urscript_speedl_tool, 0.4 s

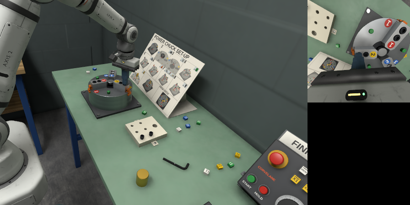R -74 476 816, 1 100 1, -91 1 41, 0. Base. Camera 1474, 7 58 81, 99 -12 0

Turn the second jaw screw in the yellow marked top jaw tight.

speedl(in_tool([0.000, 0.000, -0.026, -0.01, 0.01, -1.00]), a=5)
rq_move(254)
set_base([0.000, 0.000, 0.000])
